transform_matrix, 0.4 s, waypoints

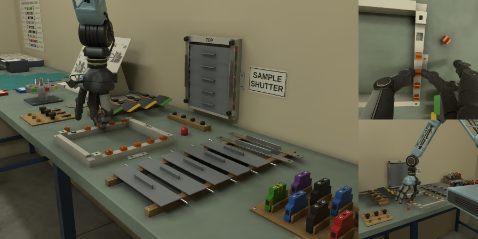R 513 294 889, -2 6 -100, -18 98 6, 10, tips 0 -18 175, 30 94 177, 0 15 178, -30 95 176. Camera 214 -790 1225, 46 84 -29, 88 -48 0
matrix: -0.984 -0.175 -0.016 0.513 -0.176 0.983 0.058 0.294 0.006 0.060 -0.998 0.889; gripper: 0.010; thumb: 0.000 -0.018 0.175; index: 0.030 0.094 0.177; middle: 0.000 0.015 0.178; ring: -0.030 0.095 0.176

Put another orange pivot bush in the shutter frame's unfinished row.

matrix: -0.981 -0.191 -0.017 0.513 -0.192 0.980 0.061 0.294 0.005 0.063 -0.998 0.889; gripper: 0.014; thumb: 0.000 -0.021 0.176; middle: 0.000 0.017 0.178
